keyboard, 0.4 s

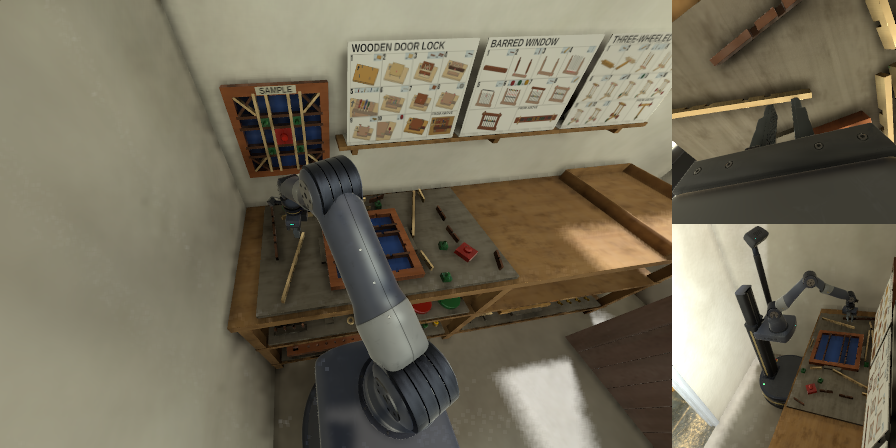R -150 673 565, -2 100 1, 0 -1 100, 22. Base. Head -8 48. Camera 769, 0 74 67, 100 0 0

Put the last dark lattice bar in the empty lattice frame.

> a54 f4 w25 i2 e33 j1
